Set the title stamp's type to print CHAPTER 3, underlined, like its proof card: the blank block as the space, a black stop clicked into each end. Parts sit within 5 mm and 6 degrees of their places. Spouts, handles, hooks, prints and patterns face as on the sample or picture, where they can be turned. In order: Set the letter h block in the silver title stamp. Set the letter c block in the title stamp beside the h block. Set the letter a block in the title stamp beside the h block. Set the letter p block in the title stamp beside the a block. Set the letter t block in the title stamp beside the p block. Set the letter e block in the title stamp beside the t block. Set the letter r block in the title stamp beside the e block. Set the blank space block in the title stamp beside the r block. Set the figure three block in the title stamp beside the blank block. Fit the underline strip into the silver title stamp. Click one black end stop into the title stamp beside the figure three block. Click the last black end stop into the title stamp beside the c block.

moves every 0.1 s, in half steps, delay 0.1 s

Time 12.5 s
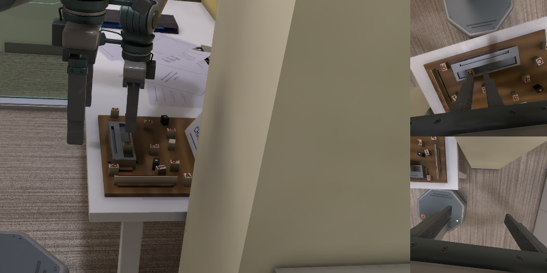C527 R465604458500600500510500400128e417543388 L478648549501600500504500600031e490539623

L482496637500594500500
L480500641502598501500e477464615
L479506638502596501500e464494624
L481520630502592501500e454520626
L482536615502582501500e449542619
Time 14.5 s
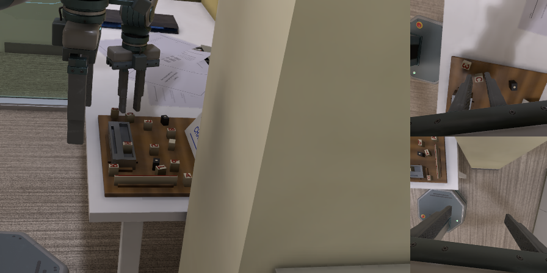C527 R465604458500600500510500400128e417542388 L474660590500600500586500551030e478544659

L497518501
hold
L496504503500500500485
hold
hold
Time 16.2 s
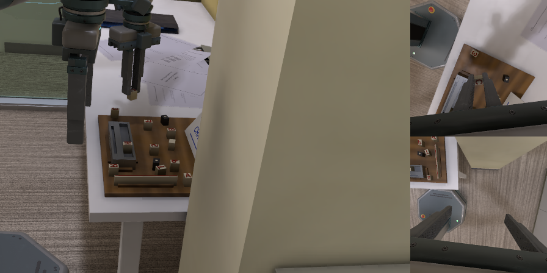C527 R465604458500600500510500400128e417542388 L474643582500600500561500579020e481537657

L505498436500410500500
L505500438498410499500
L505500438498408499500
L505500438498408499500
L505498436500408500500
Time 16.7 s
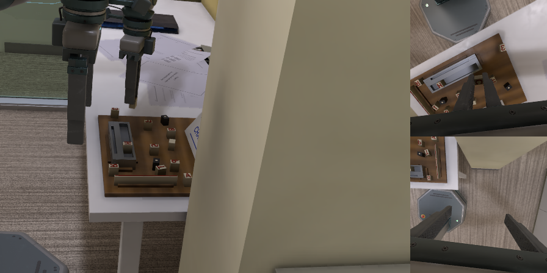C527 R465604458500600500510500400128e417542388 L476643568500600500498500600020e483547648

L505498436500410500500
L505498436500410500500
L505498436498408499500e506538445
L507498437499408497500
L505498438499408497500
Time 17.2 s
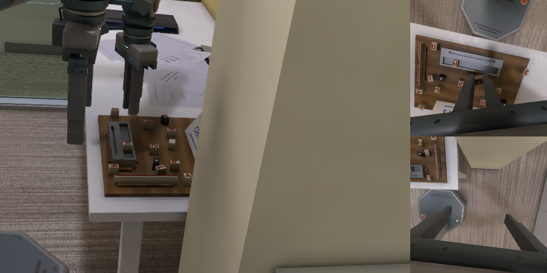C527 R465604458500600500510500400128e417542388 L477643554500600500436500577020e484555637

L505498438500408500500
L505500438500408500500
L505498436500410500500
L505498438500410500500
L506498441498414499500
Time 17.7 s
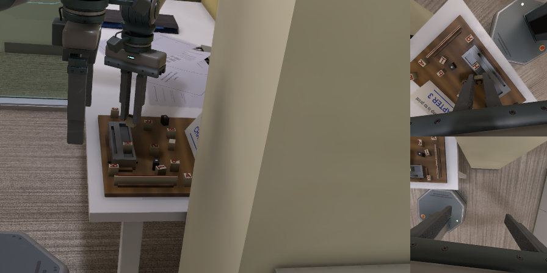C527 R465604458500600500510500400128e417543388 L479643541500600500402500520020e483564625

L504500449498424499500
L502508463498444499500
L502518477500464500500
L498540490
L499554497e488526488
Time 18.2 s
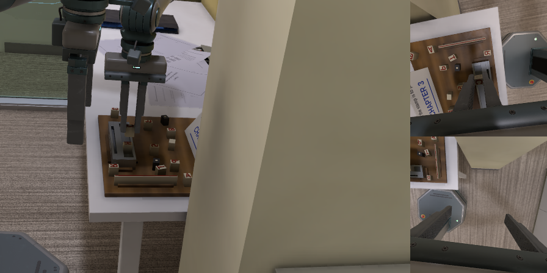C527 R465604458500600500510500400128e417543388 L480646533500600500402499480020e481571617

L497554501e489522495
L499540502499500497500
L499520502
hold
L497500501
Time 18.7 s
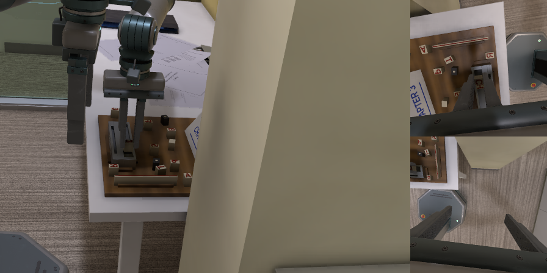C527 R465604458500600500510500400128e417543388 L480654533500600500402500480020e480574617

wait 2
L496500503
L496502503
L497508505
L497512505
L497514505
L497514505
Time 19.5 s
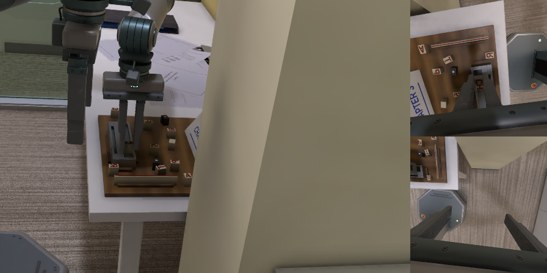C527 R465604458500600500510500400128e417543388 L480656533501600500402500480020e479575617

L496512505
hold
L496502503
hold
hold
L497498501499500502510
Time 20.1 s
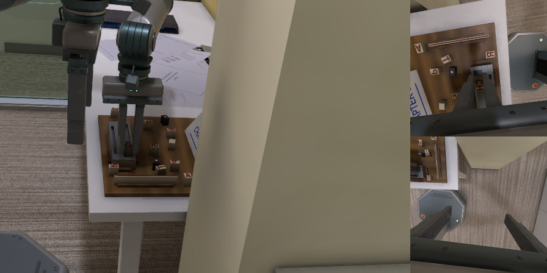C527 R465604458500600500510500400128e417543388 L480658534501600500402501480020e478576618

hold
hold
hold
L499492502
L499482502
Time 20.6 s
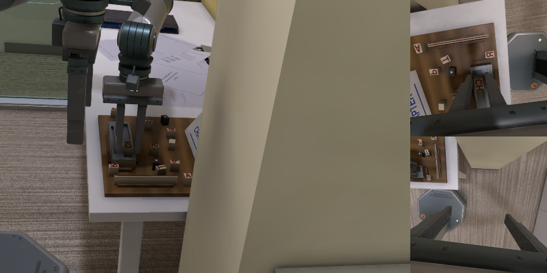C527 R465604458500600500510500400128e417543388 L479658534500600500402500480030e478576618

L503462499500494500500
L511440496500484500500
L522436490500466500500
L536452484500446500500
L550476479500430500500
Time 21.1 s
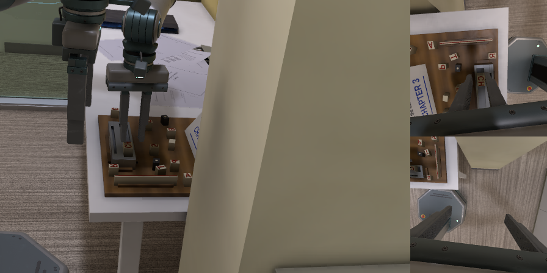C527 R465604458500600500510500400128e417543388 L483648532500600500407500464030e480573617

L558490474500420500500
L561496473500414500500e496510461
L562498472500412500500
L563498474501412498500
L562498472501414498500
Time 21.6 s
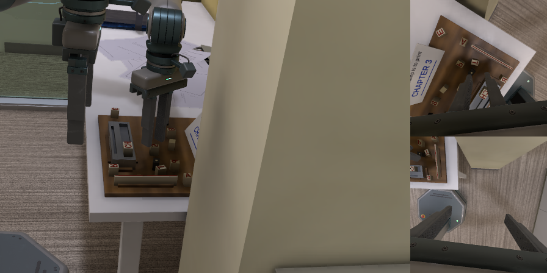C527 R465604458500600500510500400128e417543388 L496647526499600500445500416030e479575609

L561498473501414498500
L562500472499414497500
L558512474499416497500
L555528477499422497500e490510447
L542538480498438499500
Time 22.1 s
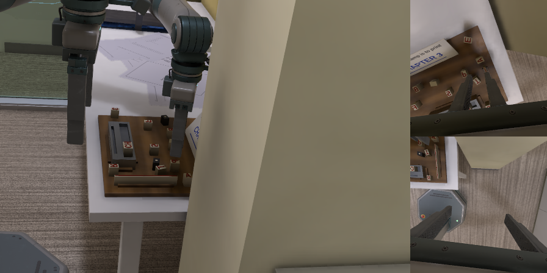C527 R465604458500600500510500400128e417543388 L509649520499600500505500400030e477578599

L530536488499458497500
L516524494499478497500
hold
hold
L499500502500500500500
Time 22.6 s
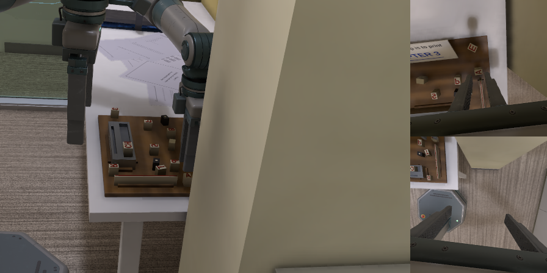C527 R465604458500600500510500400128e417543388 L514654518500600500524500403030e476579594

hold
L497498501
hold
hold
hold
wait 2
